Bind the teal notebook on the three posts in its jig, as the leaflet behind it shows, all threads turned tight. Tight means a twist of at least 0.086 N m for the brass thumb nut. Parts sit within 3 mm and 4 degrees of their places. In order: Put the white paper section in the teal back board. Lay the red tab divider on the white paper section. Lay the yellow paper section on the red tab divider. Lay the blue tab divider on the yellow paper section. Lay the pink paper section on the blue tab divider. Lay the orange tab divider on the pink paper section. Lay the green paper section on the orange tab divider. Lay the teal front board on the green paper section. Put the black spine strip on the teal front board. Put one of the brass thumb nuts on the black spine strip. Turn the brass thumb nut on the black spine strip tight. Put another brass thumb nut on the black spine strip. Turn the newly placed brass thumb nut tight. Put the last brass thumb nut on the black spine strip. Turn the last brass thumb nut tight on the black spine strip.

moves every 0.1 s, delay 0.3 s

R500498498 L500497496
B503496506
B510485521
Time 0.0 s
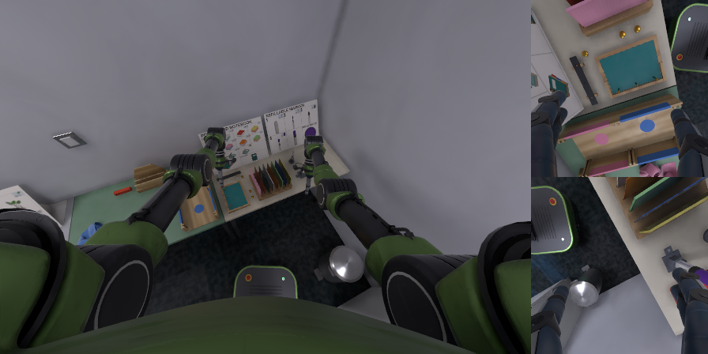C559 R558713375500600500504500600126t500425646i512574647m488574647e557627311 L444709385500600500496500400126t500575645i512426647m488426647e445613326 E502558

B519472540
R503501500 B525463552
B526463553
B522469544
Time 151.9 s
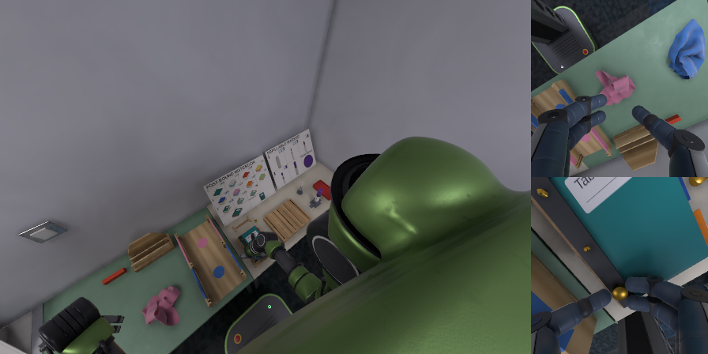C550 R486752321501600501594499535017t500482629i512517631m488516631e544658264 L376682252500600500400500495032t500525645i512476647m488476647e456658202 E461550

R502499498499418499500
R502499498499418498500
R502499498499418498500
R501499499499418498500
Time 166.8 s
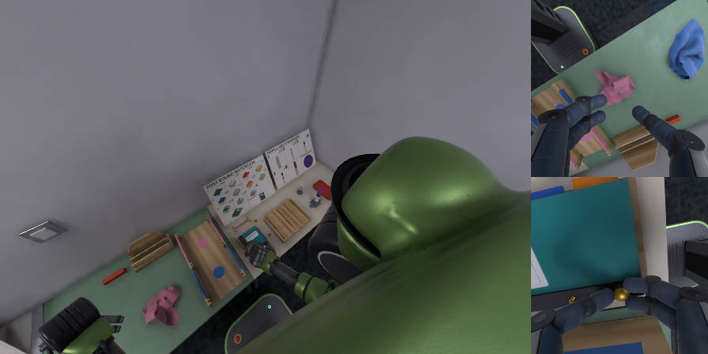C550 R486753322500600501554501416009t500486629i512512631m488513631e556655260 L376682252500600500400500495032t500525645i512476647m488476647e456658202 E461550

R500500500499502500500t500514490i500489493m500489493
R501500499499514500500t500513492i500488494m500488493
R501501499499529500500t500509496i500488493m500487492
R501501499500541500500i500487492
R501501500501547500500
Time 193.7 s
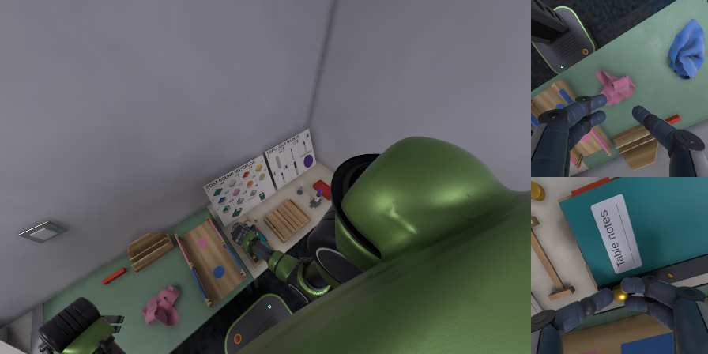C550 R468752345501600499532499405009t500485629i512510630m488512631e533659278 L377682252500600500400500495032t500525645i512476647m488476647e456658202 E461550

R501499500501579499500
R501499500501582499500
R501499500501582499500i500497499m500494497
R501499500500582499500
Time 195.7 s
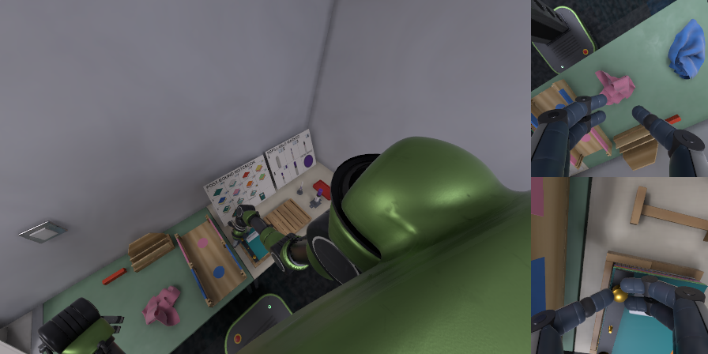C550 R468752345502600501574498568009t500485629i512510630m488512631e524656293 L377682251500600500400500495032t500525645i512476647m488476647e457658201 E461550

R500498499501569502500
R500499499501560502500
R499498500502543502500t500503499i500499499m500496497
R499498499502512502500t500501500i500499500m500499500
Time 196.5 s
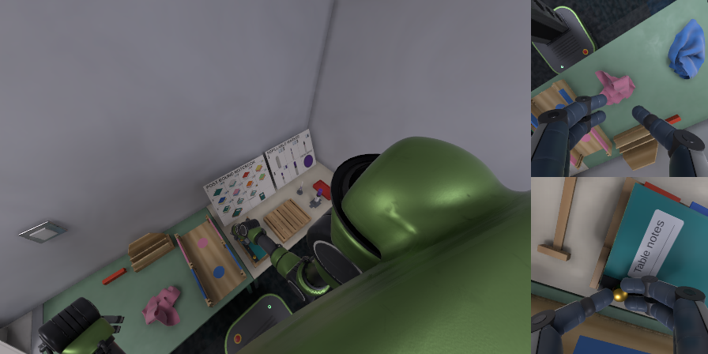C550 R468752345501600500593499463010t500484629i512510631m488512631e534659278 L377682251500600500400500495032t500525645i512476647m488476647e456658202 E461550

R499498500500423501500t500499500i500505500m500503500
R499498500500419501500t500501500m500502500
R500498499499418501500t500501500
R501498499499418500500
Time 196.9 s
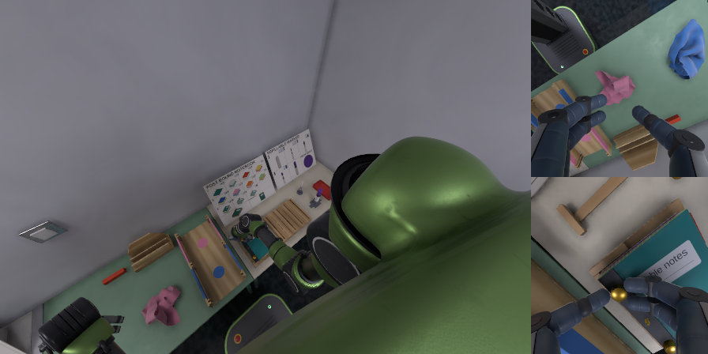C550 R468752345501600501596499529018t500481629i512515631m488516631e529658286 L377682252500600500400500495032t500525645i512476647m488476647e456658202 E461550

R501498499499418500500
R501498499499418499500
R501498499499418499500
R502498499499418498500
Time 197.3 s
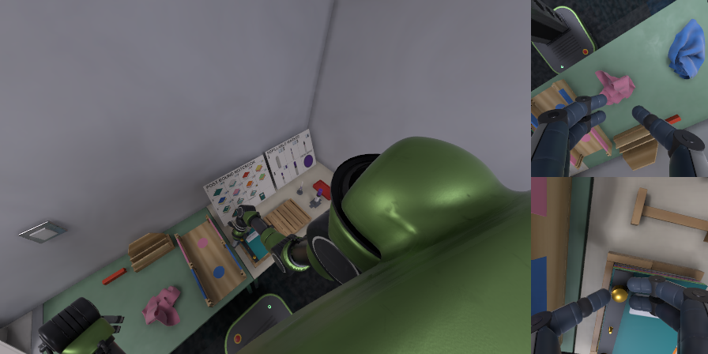C550 R468752344499600502537499593019t500482629i512517631m488517631e519654299 L377682251500600500400500495032t500525645i512476647m488476647e456658201 E461550

R502498499500418498500
R502499499500418498500
R502499499501418498500
R501499500501418499500
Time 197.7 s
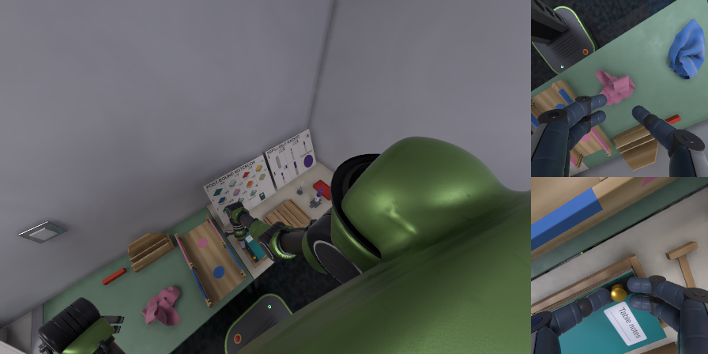C550 R469752344498600500452499587019t500482629i512517631m488517631e509649305 L377682251500600500400500495032t500525645i512476647m488476647e457658201 E461550

R501499500501417499500
R501499500501417499500
R501499500501417499500
R501499500502418499500
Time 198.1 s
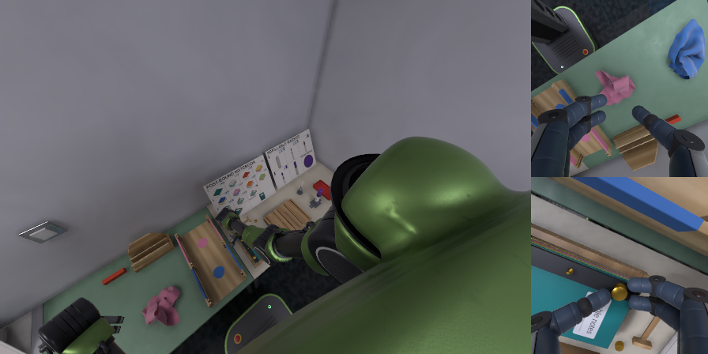C550 R469752345499600499402499517019t500482629i512517631m488517631e508650300 L377682251500600500400500495032t500525645i512476647m488476647e457658201 E461550

R501499501502418500500
R501499501502418500500
R501499500502417501500
R500498500502419501500t500505500i500495500m500495500
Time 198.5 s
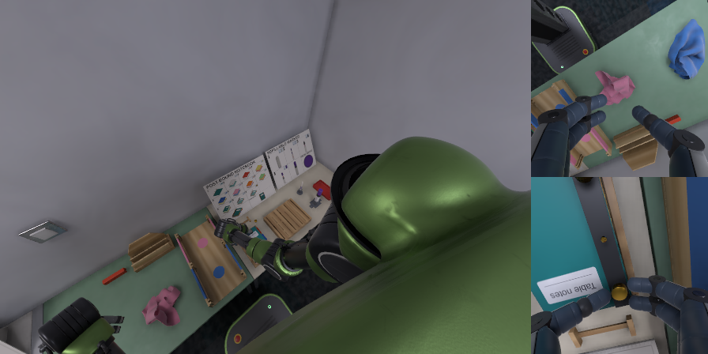C550 R469752345500600498425499434019t500482629i512517631m488517631e517655289 L377682251500600500400500495032t500525645i512476647m488476647e457658201 E461550

R500499500502428502500
R500499500502437502500t500505500i500495500m500495500
R499500500502446502500t500499500i500495500m500494500
R499499501502461502500i500495500m500495500
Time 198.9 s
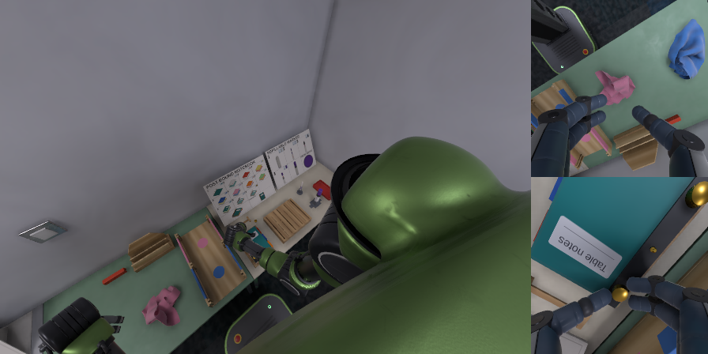C550 R469752345501600498502498400013t500484630i512514631m488514631e530658281 L377682252500600500400500495032t500525645i512476647m488476647e456658202 E461550

Rt500499499i500495499m500500499
Rt500503499i500499499m500499499
Rt500506498i500498498m500498499
Rt500506497i500497497m500497498
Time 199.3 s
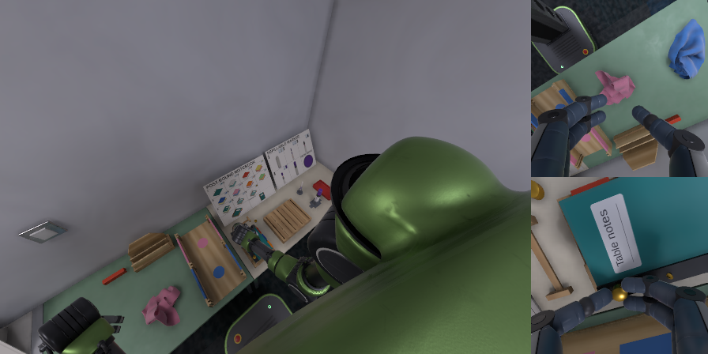C550 R468752345501600500548499412010t500483630i512510632m488510631e534659277 L377682252500600500400500495032t500525645i512476647m488476647e456658202 E461550

Rt500504498m500496498
R501500499500507500500t500504498i500495497
R501500499500521500500i500494497m500495498
R501499499500536500500
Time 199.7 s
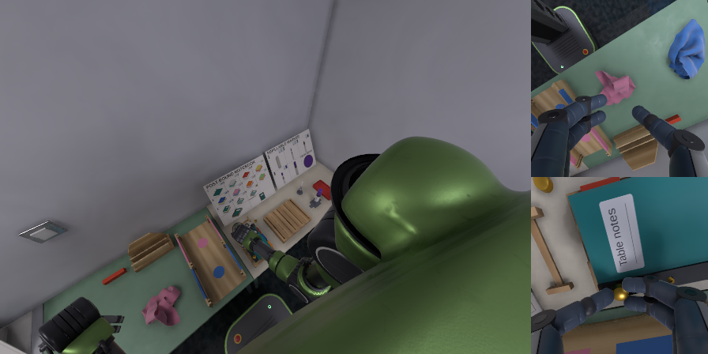C550 R468752345500600500550500413009t500486629i512512631m488512631e534659277 L376682252500600500400500495032t500525645i512476647m488476647e456658202 E461550

R501499500500548500500t500503498i500496497m500496498
R501500500500561500500
R501500500501571500500
R501499500501578500500t500505498
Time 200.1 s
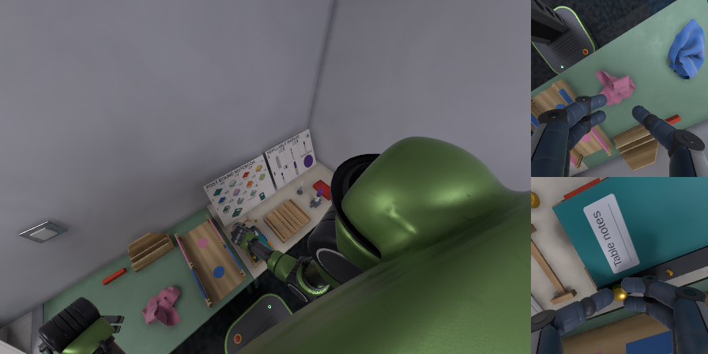C550 R468752345500600499522499403009t500485629i512511631m488511631e532658279 L377682252500600500400500495032t500525645i512476647m488476647e456658202 E461550

R501499500501581499500i500496498m500495498
R501499500500582499500
R501499500500582499500
R501499500500582499500
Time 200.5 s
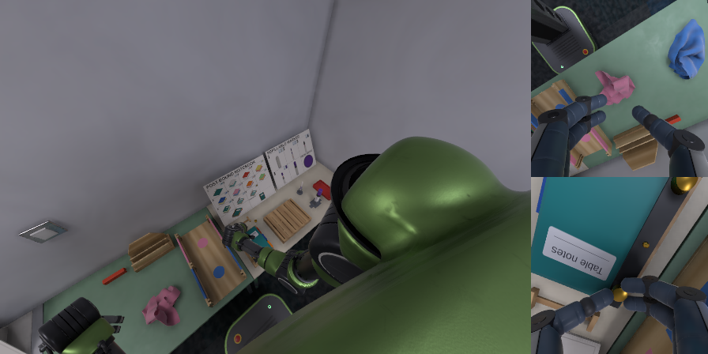C550 R469752345499600500446499416009t500485629i512511630m488511631e522657285 L377682252500600500400500495032t500525645i512476647m488476647e456658202 E461550

R501499500499582499500i500495497
R501499499499582499500
R501499499498582500500
R501499499498582500500
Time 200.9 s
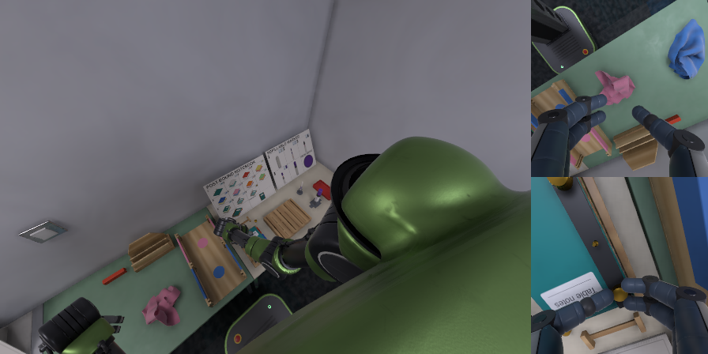C550 R469752345499600501401499489009t500485629i512511631m488511631e510652296 L377682252500600500400500495032t500525645i512476647m488476647e457658202 E461550

R501499499498583501500
R501499499499583501500
R501499499499583501500
R500499498499582501500
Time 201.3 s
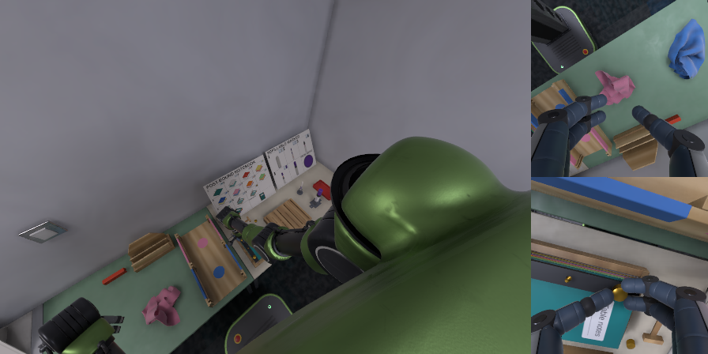C550 R469752345500600501429499570009t500485629i512511631m488511631e507648305 L377682251500600500400500495032t500525645i512476647m488476647e457658201 E461550

R500499499499582501500
R500499499499583502500
R500499499499583502500
R500499499500583502500
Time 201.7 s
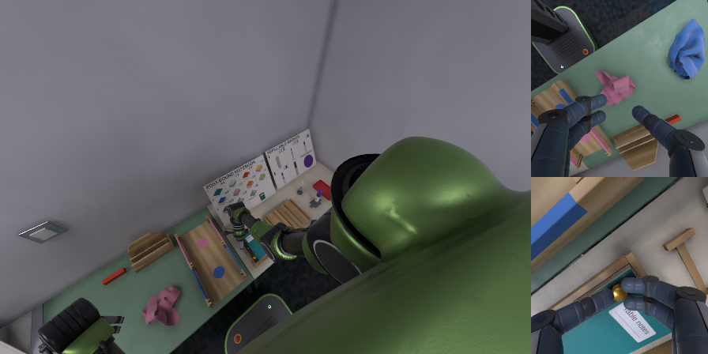C550 R469752344501600501509499600009t500485629i512511631m488511631e515652303 L377682251500600500400500495032t500525645i512476647m488476647e457658201 E461550

R499499499500583502500
R499499499501583502500
R499499500501581502500
R500498500501572502500
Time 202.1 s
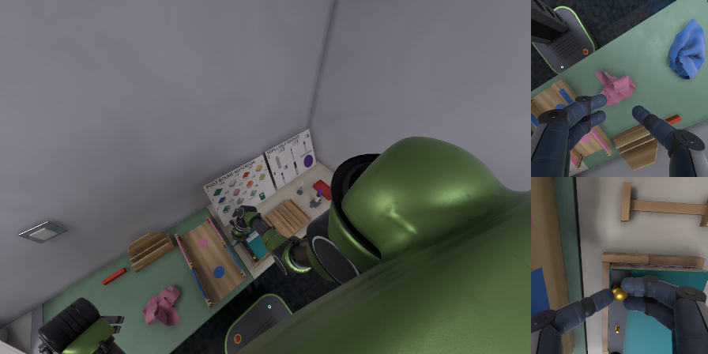C550 R469752345502600500583498555009t500485629i512511631m488511631e526657291 L377682251500600500400500495032t500525645i512476647m488476647e456658201 E461550

R500499500501563502500
R499499500502551502500t500503499i500496498m500496498
R499499500502522502500t500501499i500499499m500499499
R499499500502491502500t500499500i500501500m500501500
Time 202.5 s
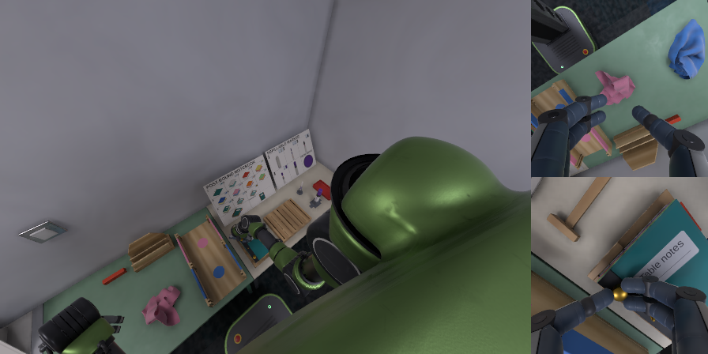C550 R469752345502600498597497478008t500485629i512510631m488511631e532658280 L377682252500600500400500495032t500525645i512476647m488476647e456658202 E461550

R499499500501465502500t500498500i500502500m500502500
R500499500501447501500t500497500i500504500m500504500
R499499500501434501500t500497500i500504500m500504500
R499498500500425501500t500497500
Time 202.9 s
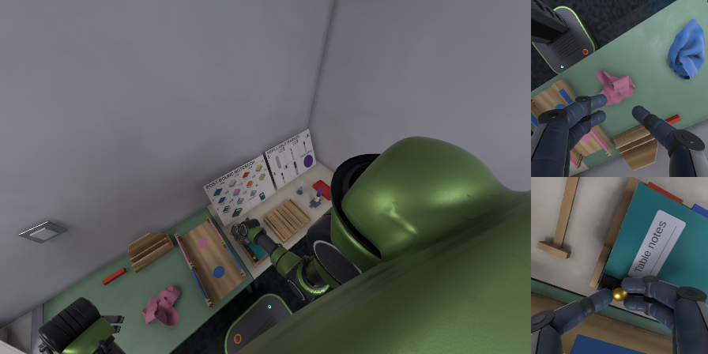C550 R468753345501600499595498470011t500483629i512512631m488512631e533658279 L377682252500600500400500495032t500525645i512476647m488476647e456658202 E461550

R499497500500420502500t500498500i500503500m500503500
R500497500499418501500t500501500m500503500
R501498499499418501500i500502500
R501498499499418500500
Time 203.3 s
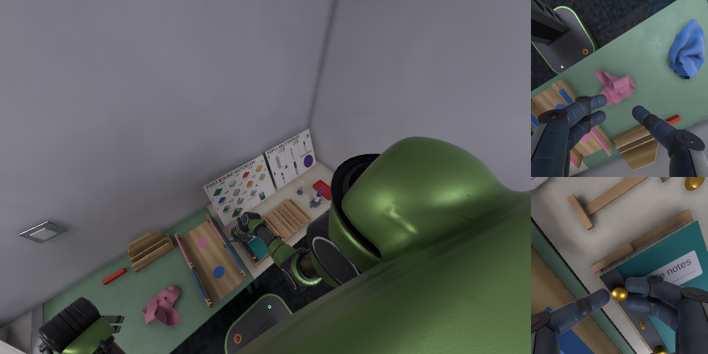C550 R468753345501600501590498544018t500480629i512516631m488516631e527657288 L377682252500600500400500495032t500525645i512476647m488476647e456658202 E461550

R501498499499418499500
R501498499499418498500
R501498499499418498500
R501498499500418498500
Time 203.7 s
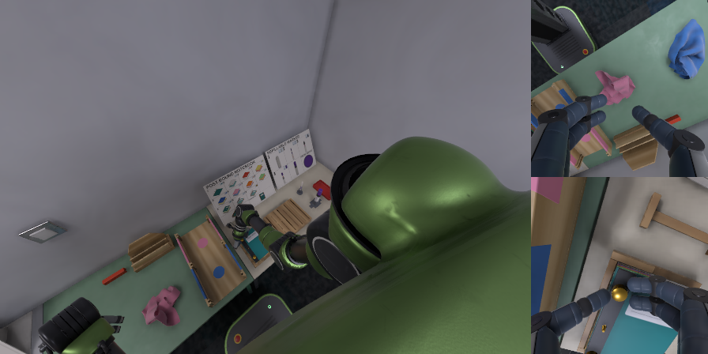C550 R469752344499600502522499597019t500482629i512517631m488518631e518653300 L377682251500600500400500495032t500525645i512476647m488476647e456658201 E461550

R501498500500418499500
R502499500501418499500
R502499500501418499500
R502499500501418499500
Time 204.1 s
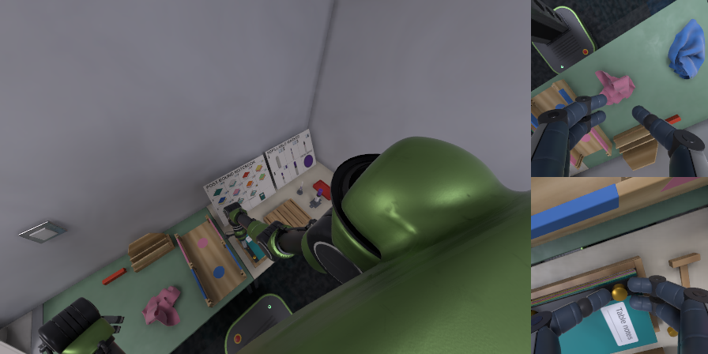C550 R469752344499600500439499579019t500482629i512518631m488518631e509649305 L377682251500600500400500495032t500525645i512476647m488476647e457658201 E461550

R501499500501418499500
R501499501502417499500
R501499501502417499500
R501499501502417499500
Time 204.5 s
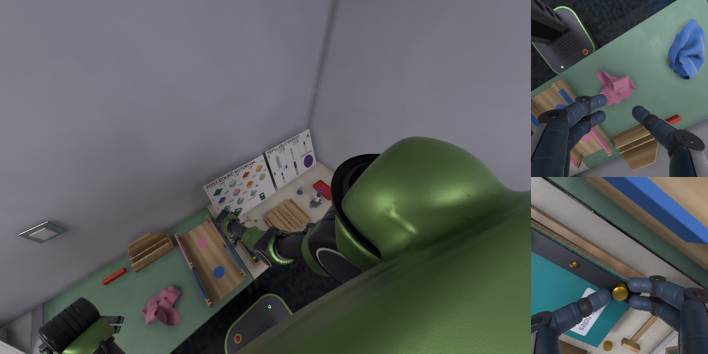C550 R469752345499600499400499502019t500482629i512518631m488518631e509651298 L377682251500600500400500495032t500525645i512476647m488476647e457658201 E461550

R500499500502418500500
R500499500502418500500
R500499500502418501500t500502500i500497500m500497499
R500499500502425501500t500505500i500495500m500494499
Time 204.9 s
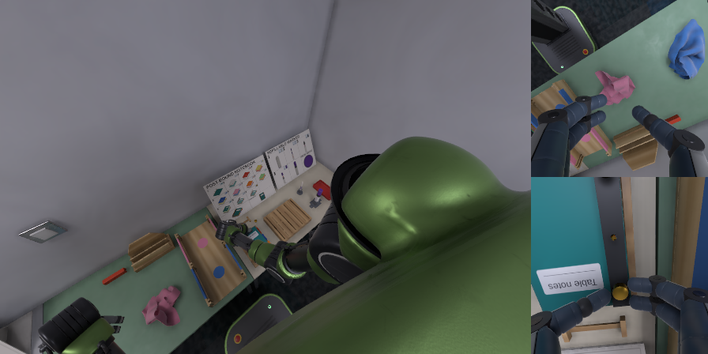C550 R469752345500600498436499423019t500482629i512518631m488518631e520656287 L377682251500600500400500495032t500525645i512476647m488476647e457658201 E461550

R500499500502434502500i500495500
R499499500501442502500t500500501i500495500m500495500
R499499501501456502500t500499500i500495500m500495501
R499499501502473502500i500495499m500501500
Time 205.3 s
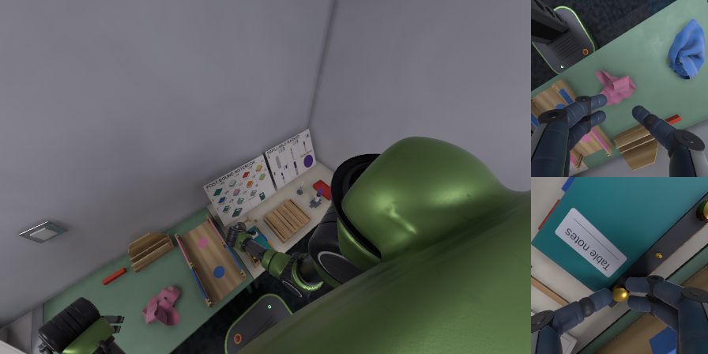C550 R469752345502600499513498401012t500485630i512514631m488514630e531658280 L377682252500600500400500495032t500525645i512476647m488476647e456658202 E461550

Ri500495500
R500499501501496502500t500503499i500499499m500498499
Rt500505498i500497498m500496499
Rt500506497i500497497m500495498
